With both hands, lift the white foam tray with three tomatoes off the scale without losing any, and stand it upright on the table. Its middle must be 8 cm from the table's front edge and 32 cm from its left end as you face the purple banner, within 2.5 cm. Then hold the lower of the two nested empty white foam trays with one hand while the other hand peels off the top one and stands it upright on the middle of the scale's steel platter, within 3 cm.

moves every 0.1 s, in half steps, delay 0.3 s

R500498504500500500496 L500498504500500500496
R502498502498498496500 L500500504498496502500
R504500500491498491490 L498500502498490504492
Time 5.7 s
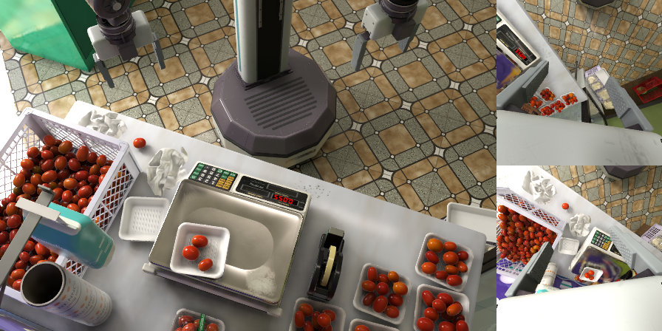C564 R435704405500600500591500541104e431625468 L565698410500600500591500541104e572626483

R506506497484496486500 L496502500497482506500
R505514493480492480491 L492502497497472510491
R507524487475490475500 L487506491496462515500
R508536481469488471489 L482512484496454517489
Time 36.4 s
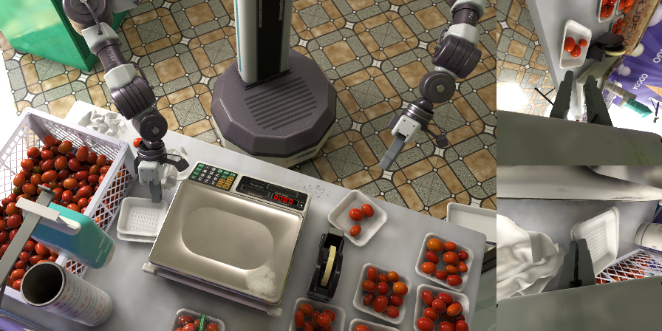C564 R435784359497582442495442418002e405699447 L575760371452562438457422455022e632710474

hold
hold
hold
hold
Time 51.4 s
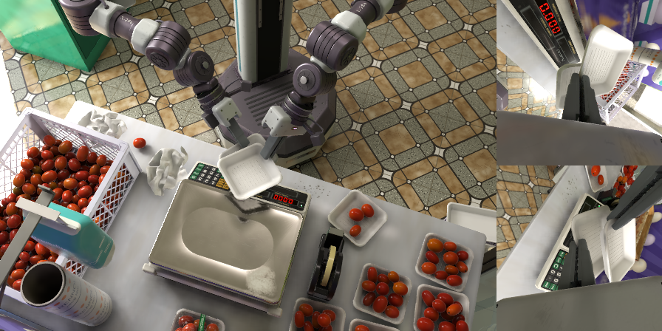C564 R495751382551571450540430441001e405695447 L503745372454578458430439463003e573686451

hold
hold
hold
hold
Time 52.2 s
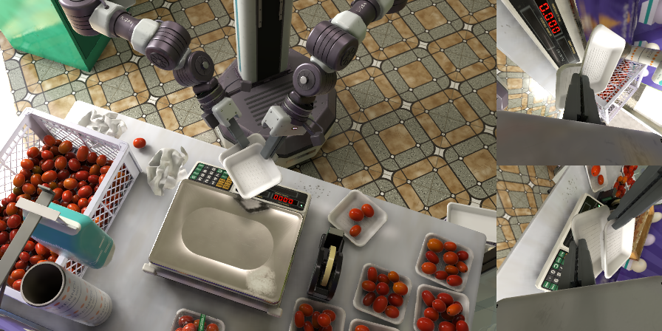C564 R495751382551571450540430441001e405695447 L503744372454578458430439463002e573686451

L500470504495500509500
L500472504496500504500
L500478504498500502500
L500484504
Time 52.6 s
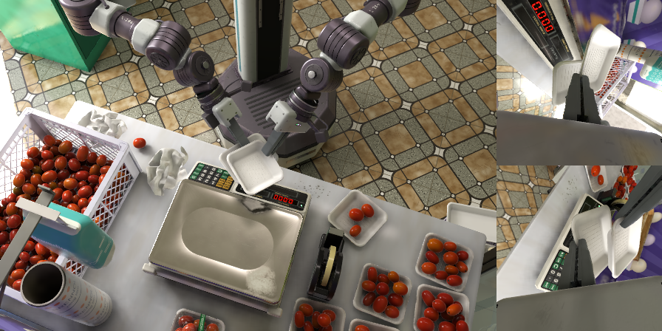C564 R495751382550571450540430441001e405695447 L503740372447572454436431466001e581688452

hold
hold
hold
R490496497500506502500
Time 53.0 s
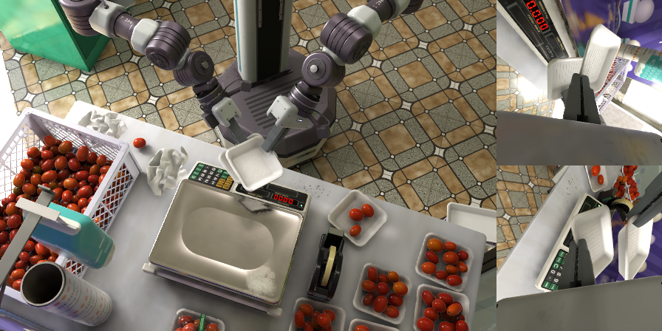C564 R495751382551571450540430441001e405695447 L503736372446570453437430467001e582687452

R473496491500512502500 L500498502
R453494479498518500500 L502500498498496502500
R434494471498524500500 L503504494498490502500
R415494463500530502500 L508510485496484504500
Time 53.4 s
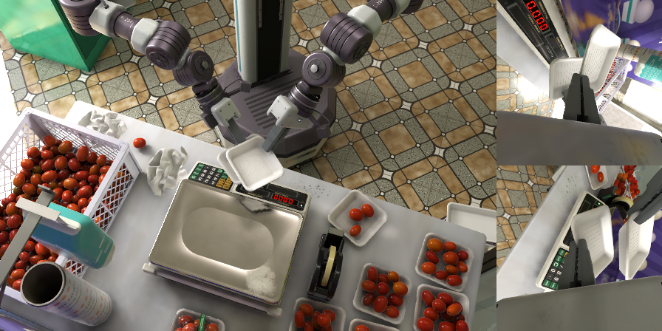C564 R494751381549571449539430440001e405694447 L503736372446570454437430467001e582686452

R403494459500536502500 L511516475494480505500
R398494455500538500500 L516528460495476507500
R401496457500538500500 L519534452495472507500
R401500461500538500500 L520540447493470507500
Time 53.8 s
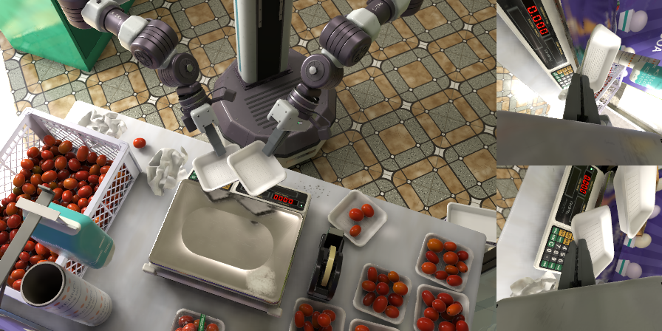C564 R478750374538571441527430434001e402695452 L504738369449568448442428463001e582688452

R405504462500538500500 L520540449493472507500
R412510466500538500500 L517538458494476505500
R416516467500538500500 L516534466494482505500
R427530474500538500500 L511530477496488502500
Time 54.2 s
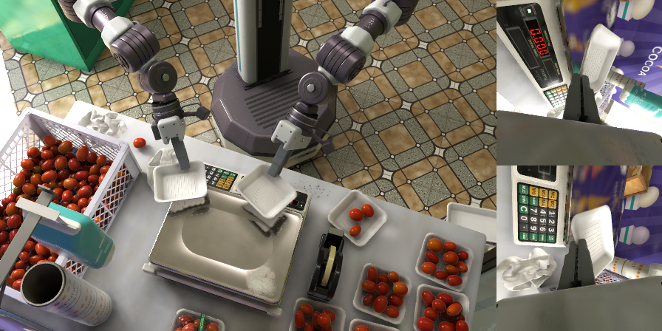C564 R456750365521571433508431428001e399694457 L508746358457564436453424455001e579696451

R439544479500534500500 L510524483496492502500
R464558488500520500500 L505520491
R488562497 L504516496
R498562504 L502512500
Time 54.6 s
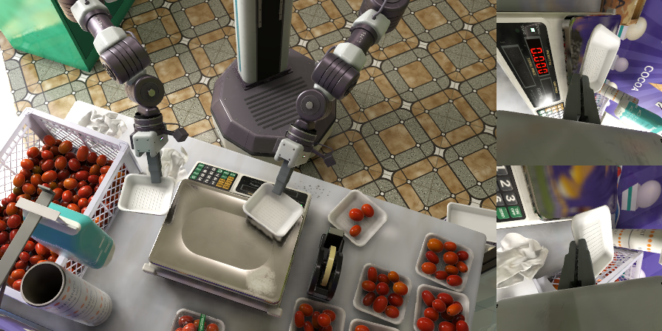C564 R439755358502572430487431429001e399695457 L510754350464561430461422452001e574702451

R500558504 L502508504
R502556504
R502554504 L500500504500500500510
R502548504 L500498502500500500503
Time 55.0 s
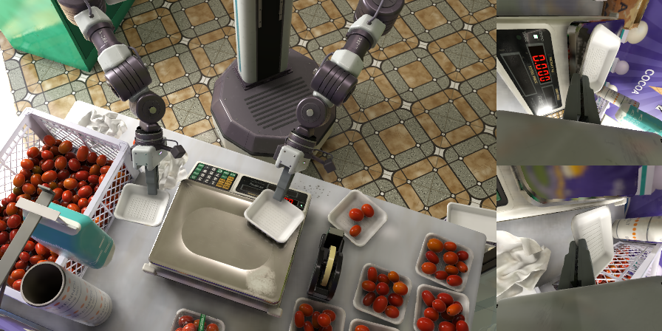C564 R436769357498572431483431429001e400696455 L511758349464560429462421452001e572705452

R500542502 L500496504500500500508
R502532502 L500492504
R502526504 L500492502
R500518504
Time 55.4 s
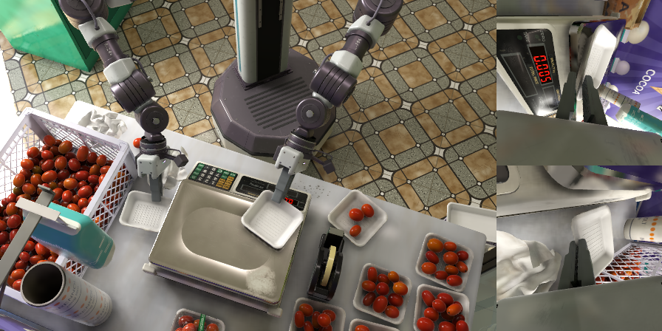C564 R436781357498572430483431429001e402699452 L511758349464561429462421452012e571706452

R500512504
R502504502
R502500502500502500510
R500496502500502500503
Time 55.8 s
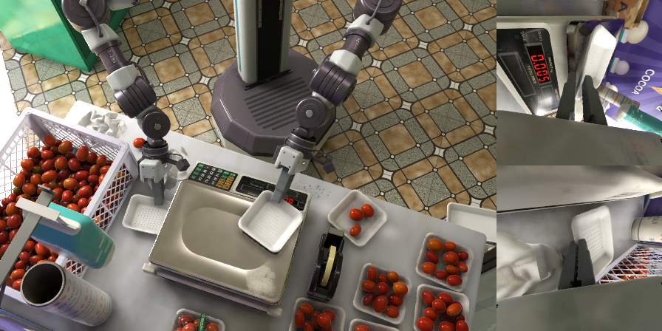C564 R436786357498572430483431429001e403700450 L510758348464561429462421452013e570705452

R500494500500500500507
hold
R500494500
hold
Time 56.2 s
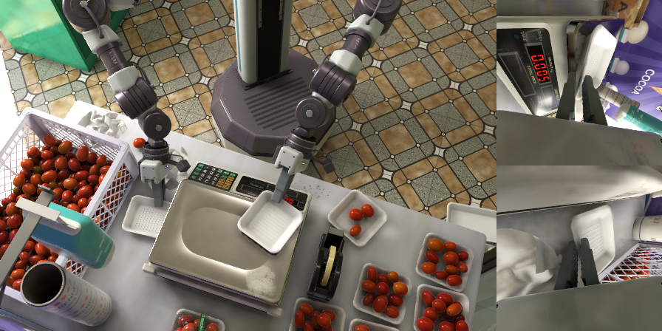C564 R436787357498572430483431430008e403701450 L510758348464561429462421452013e570705452

hold
hold
hold
hold
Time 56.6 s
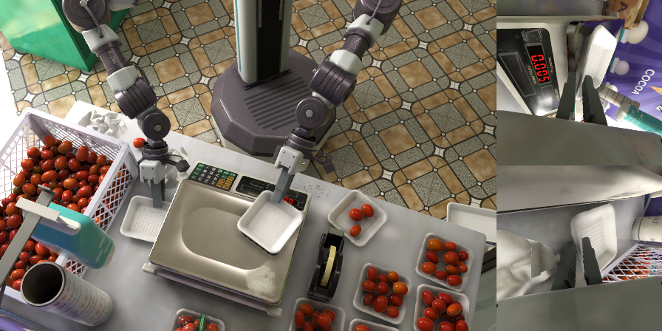C564 R436787357498572431483431429013e403701450 L510758348464561429462421452013e570705452

hold
L501496506
hold
hold
hold
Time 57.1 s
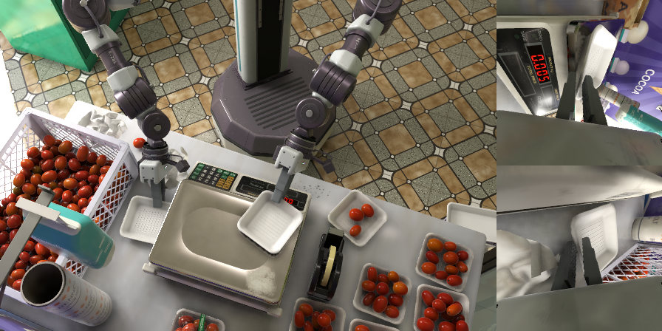C564 R436786357498572430483431429013e403701450 L510758348464561429462421452013e570705452

R501488510500500500504 L508490513500500500504
R502476518500500500509 L513480525500500500509
R502456520 L522470536500498500500
R504442516 L531464545
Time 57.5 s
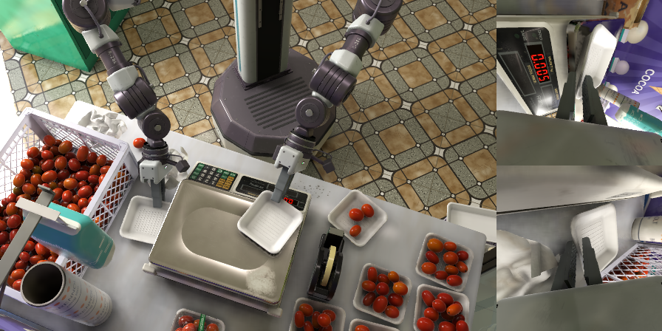C564 R436786357498572431483431429013e403701450 L510757349464561429462421452013e571705452

R511426509 L550464553500498500500
R521412504 L565466559500496500500
R534404500 L577466562500494500500
R548406499 L582466563500494500500
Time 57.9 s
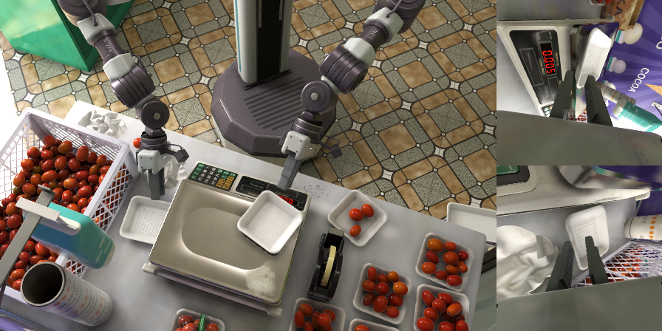C564 R436777360498572430483431429022e401698454 L516751356465561429462421451022e583703452

R566414499 L586468565e592482532
R578424497e543494437 L588470565502496500500
R588438496 L590472562502494500500
R596446495 L587470561
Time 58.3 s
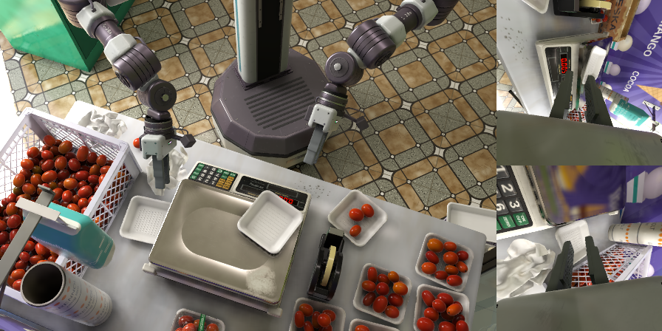C564 R444757360498572430483431430022e401696453 L532744369468560427464421450022e604702456

R592462496502504502500e579480413 L581478557500496500500
R590470496504506504500e589456415 L579476553500496500500
R592478496507510505500e600426422 L579476555502496500500
R598480495507512505500e623402428 L585472559502494500500
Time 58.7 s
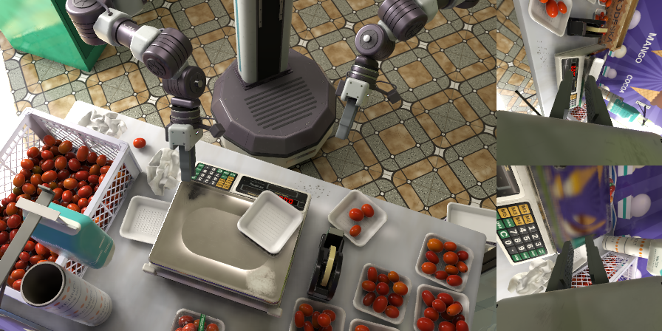C564 R463745359498572431483431429022e411694439 L550738381470560426466421449022e622697465

R598484495507516507500e640402438 L587476561502494500500
R600490493505518507500e653412450 L585474559500494500500
R598498493503520508500e669430463 L574478552
R597502489501524510500e681444478 L563482543500496500500
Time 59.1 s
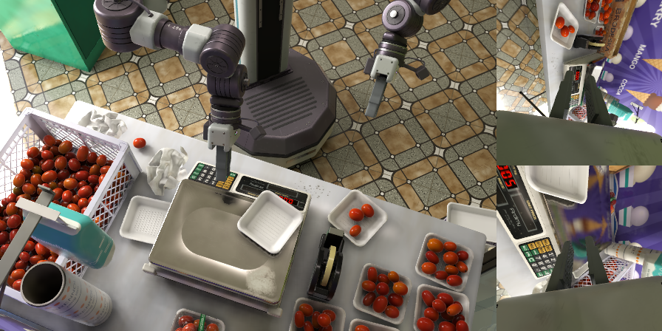C564 R483741357491575434480434428022e432680423 L568733393474561425468421448022e637694477

R595508485497528508500e692464490 L548486533502496500500
R593514483493530509500e694488504 L535488524502496502500
R577518483489528509500e670522509 L520492514
R560522483487526508500 L507496507500498500500
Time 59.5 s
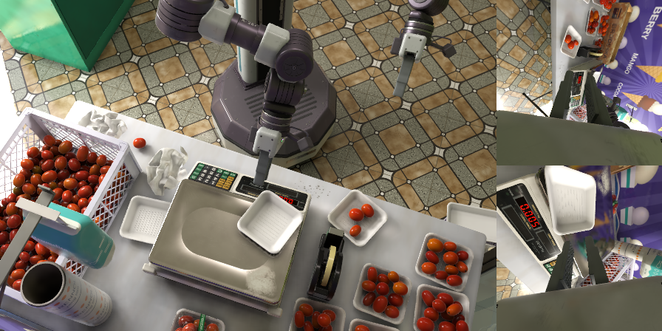C564 R503741354475575439472434431022e466663415 L583729403476560424470421447022e648692491

R538526484489522505500
R521528486490516503500
R509526489492510501500
R499522492
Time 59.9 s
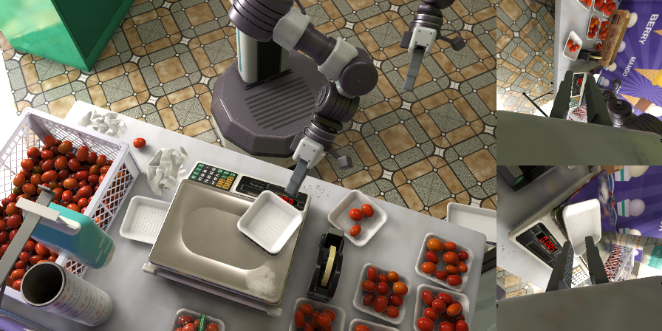C564 R519746349458568440463427443022e501666416 L587728405477561424471421446022e651690496

R495514494
R496506498
hold
hold
